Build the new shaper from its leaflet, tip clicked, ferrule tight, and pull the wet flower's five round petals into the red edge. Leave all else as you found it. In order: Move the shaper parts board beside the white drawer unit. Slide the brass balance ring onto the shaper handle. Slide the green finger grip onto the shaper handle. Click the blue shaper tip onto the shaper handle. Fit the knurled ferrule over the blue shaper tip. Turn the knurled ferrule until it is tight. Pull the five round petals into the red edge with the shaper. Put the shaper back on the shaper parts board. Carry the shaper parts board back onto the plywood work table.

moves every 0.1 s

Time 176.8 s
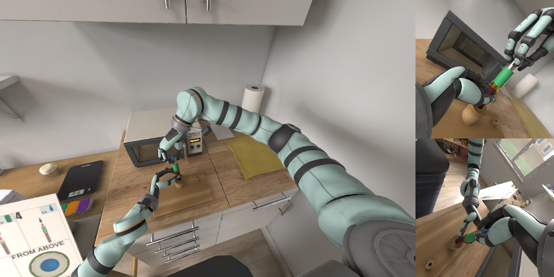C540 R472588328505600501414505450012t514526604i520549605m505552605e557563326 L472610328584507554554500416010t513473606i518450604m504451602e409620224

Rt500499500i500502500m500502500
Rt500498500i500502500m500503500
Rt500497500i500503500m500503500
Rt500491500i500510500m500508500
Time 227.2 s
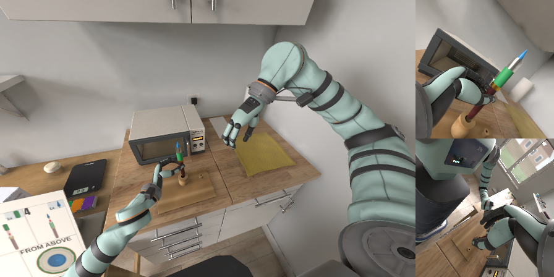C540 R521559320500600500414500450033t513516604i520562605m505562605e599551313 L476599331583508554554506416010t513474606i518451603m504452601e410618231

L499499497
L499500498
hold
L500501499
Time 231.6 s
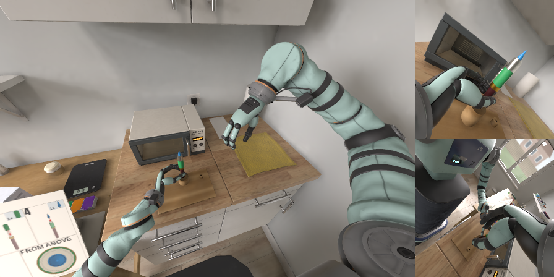C540 R521560320500600500414500450033t513516604i520562605m505562605e599551313 L476609331583510554554503416020t513479605i518445604m504446602e412620228

Lt500516499i500479501m500480503
Lt500511500i500486501m500485502
Li500494500m500493501
Lt500502500i499500500m500499500
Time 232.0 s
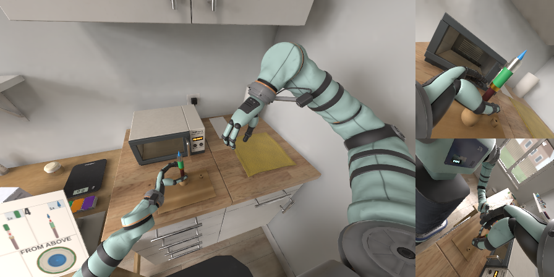C540 R521560320500600500414500450033t513516604i520562605m505562605e599551313 L476609331583510554554503416054t512493605i518426605m504427605e412620228

Li500502500
hold
L499499498i500501500
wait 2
L499498499
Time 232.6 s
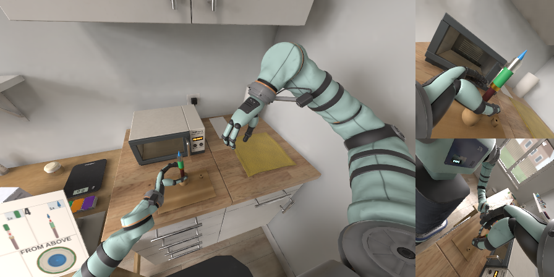C540 R521560320500600500414500450033t513516604i520562605m505562605e599551313 L476610331583510554554503416053t512494605i518428605m504427605e412620228

L496498497
L490497493
L483496488
L476494484
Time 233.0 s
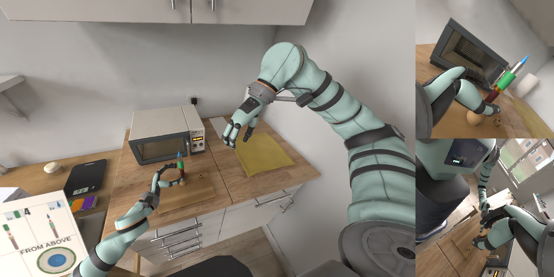C540 R521560320500600500414500450033t513516604i520562605m505562605e599551313 L471609328583510554554503416053t512494605i518428605m504427605e408619225

L472491481
L470486479e469483481
L471484480
L475485484
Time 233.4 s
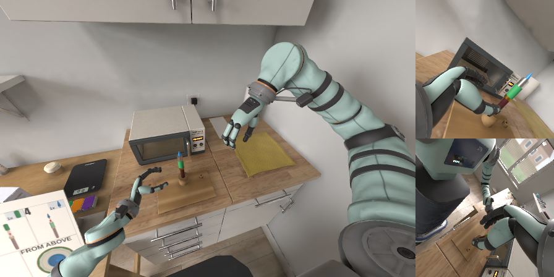C540 R521560320500600500414500450033t513516604i520562605m505562605e599551313 L459604320583511554554503416053t512494605i518428605m504427605e396613216

L481488488
L488491491
L493494495
L498497497
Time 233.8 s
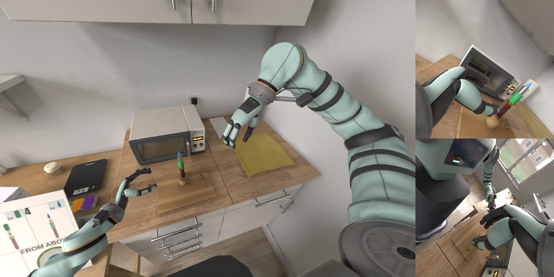C540 R521560320500600500414500450033t513516604i520562605m505562605e599551313 L453600316583510554554503416053t512494605i518428605m504427605e390608212

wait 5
L500499499
hold
hold
L504499501496499505500t500502500i500497500m500498500
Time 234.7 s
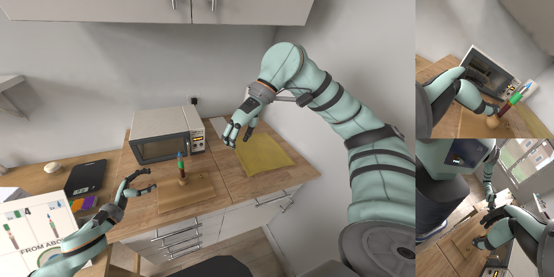C540 R521560320500600500414500450033t513516604i520562605m505562605e599551313 L453601316583510554554503416053t512494605i518428605m504427605e391608211

L507498502492498510500
L510498503488497516500i500498500
L513499504484497521500e487479546
L515499505481496524500e496481558
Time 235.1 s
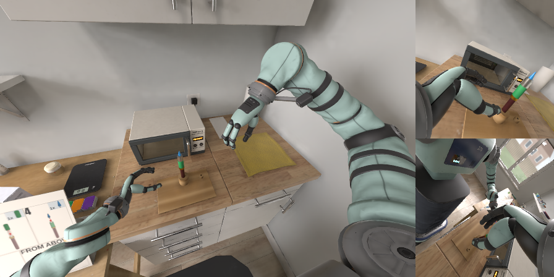C540 R521560320500600500414500450033t513516604i520562605m505562605e599551313 L456601318578532554557501418057t512495605i518425605m504426605e386602225

L516500506481496525500e510488562
L516502506485497521500e518495551
L514505506490498514500
L510506504494499507500
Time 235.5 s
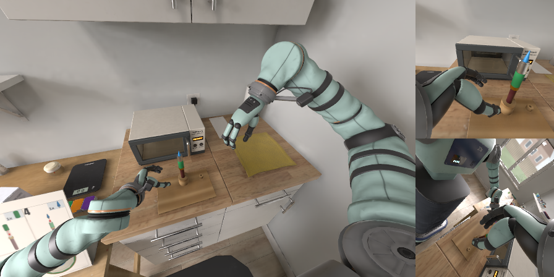C540 R521560320500600500414500450033t513516604i520562605m505562605e599551312 L463604321558568545561500421057t513496605i518425605m504426605e392599246

L505505502498500503500
L502502501
hold
hold
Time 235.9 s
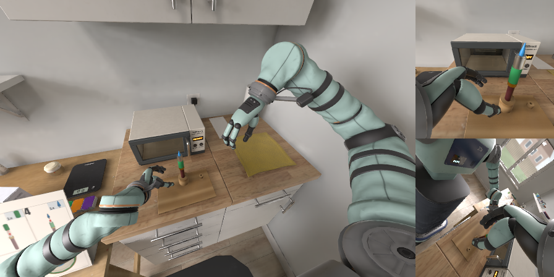C540 R521559320500600500414500450033t513516604i520562605m505562605e599551313 L465606322556570543561500421057t513496605i518425605m504426605e394600248

L500499499
hold
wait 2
L503505505500505500500
L507511510500510500500
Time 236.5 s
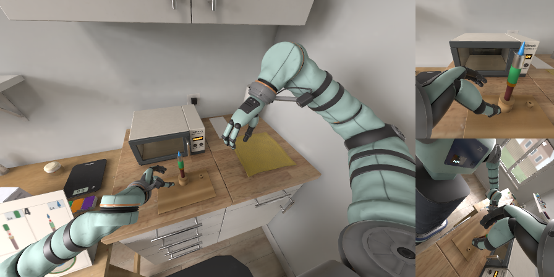C540 R521559320500600500414500450033t513516604i520562605m505562605e599551313 L466607323557571542559500419057t513496605i518425605m504426605e394600248

L508513512500511500500
L509514511500509500500
L511514509500506500500
L512513507
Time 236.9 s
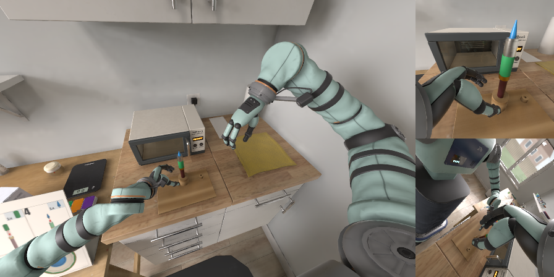C540 R521560320500600500414500450033t513516604i520562605m505562605e599551313 L469613327562571534548500412057t513496605i518425605m504426605e394598250

L512512506
L512512505e510505506
L511511504
L508508503
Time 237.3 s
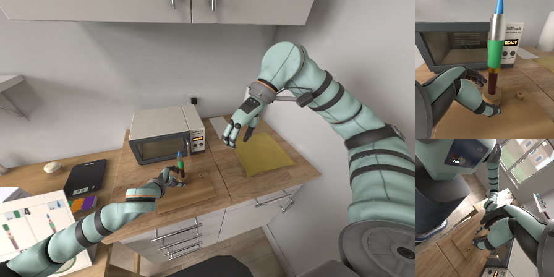C540 R521559320500600500414500450033t513516604i520562605m505562605e599551313 L475620331562571533547500412057t513496605i518425605m504426605e399601253

L504504501
hold
hold
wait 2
Lt501494500i500506500m500507500
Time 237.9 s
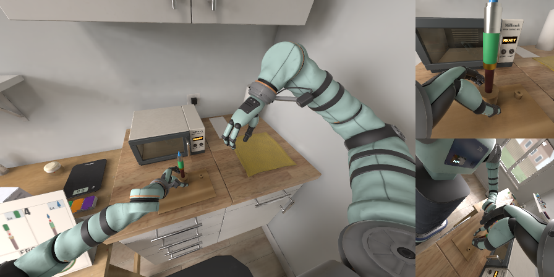C540 R521559320500600500414500450033t513516604i520562605m505562605e599551313 L476621331562571533547500412057t513496605i518426605m504426605e400602253

Lt503481500i500515500m499512501
Lt502478500i502511501
Lt502479500i501510501m499511501
Lt502479497i501510500m500512499
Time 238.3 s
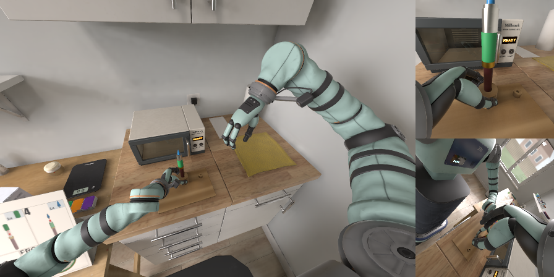C540 R521559320500600500414500450033t513516604i520562605m505562605e599551313 L476621331562571533547500412032t514481606i519436607m503436607e400602253

Lt502474494m500512499
Lt501472493i500512499m501514498
Lt500471493i499513499
Lt499471492
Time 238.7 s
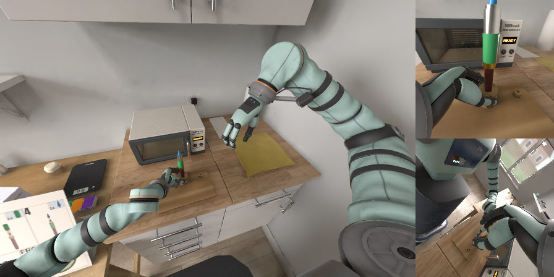C540 R521559320500600500414500450033t513516604i520562605m505562605e599551313 L476621331562571533547500412030t514480607i521438608m503437608e400602253

Lt497471492
hold
L500499499500501500500
hold
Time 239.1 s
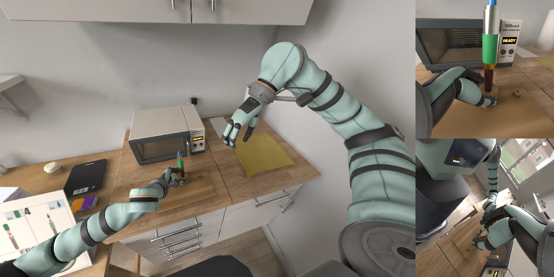C540 R521560320500600500414500450033t513516604i520562605m505562605e599551313 L476621331562571533547500412030t514480607i521438608m503437608e400602253

hold
L500497499497497500500
L500494500494494500500
L500493500494493501500
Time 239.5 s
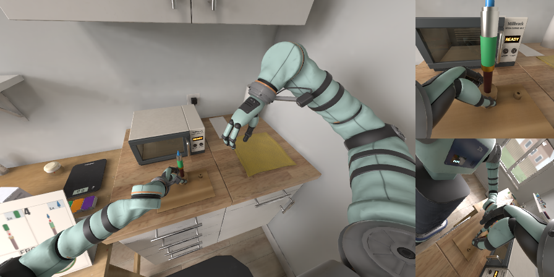C540 R521560320500600500414500450033t513516604i520562605m505562605e599551312 L476620331560573532552495415030t510480607i521438608m503436609e401602254

L500492499494493501500
L501491498495495500500
L500491498497497500500
L499489498498498500500
